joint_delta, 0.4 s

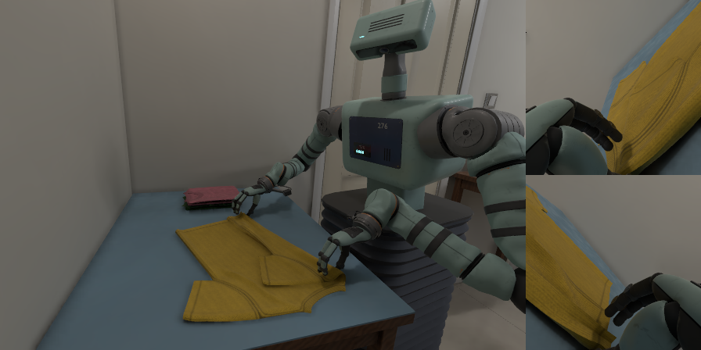R joints -3 50 -22 135 8 -53 65, 417 -233 24, 44 9 -89, 88 16 45, 37, tips 13 15 105, 18 64 105, 3 64 105. L joints 15 38 -59 142 4 -116 110, 347 141 24, 37 5 -93, -92 -12 -37, 38, tips 13 -14 105, 18 -64 106, 3 -65 105. Torso joints 205. Base. Camera 714 542 371, -41 -88 -25, -91 42 4

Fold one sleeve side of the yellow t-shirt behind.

R502500500502503496500502t500498499i500500500m500501500 L497493504503502491498499t500500499i499500500m500500500 B500500500
